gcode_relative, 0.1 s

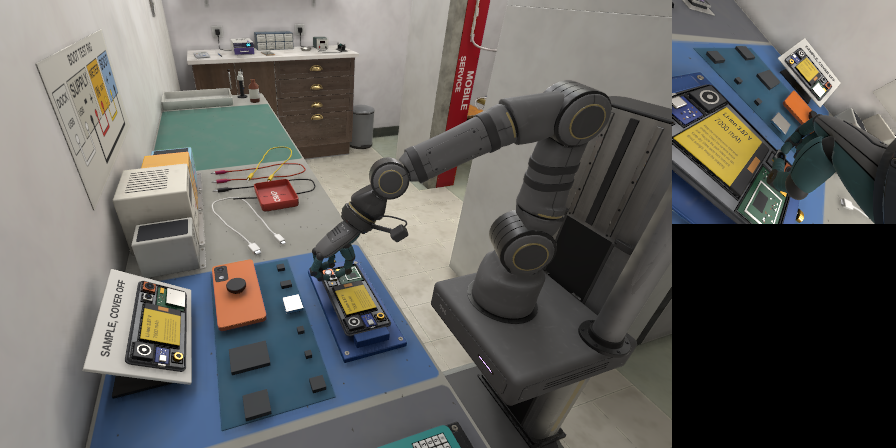R 451 -41 36, 0 0 -100, 100 0 0, 4, tips 15 27 90, 15 49 92, 5 37 55. Base. Camera 616 469 503, -27 -80 -54, -95 32 1

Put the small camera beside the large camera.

G91 G1 X0.1 Y-0.1 Z-2.5 A0.0 B0.0 C0.5 S0.0
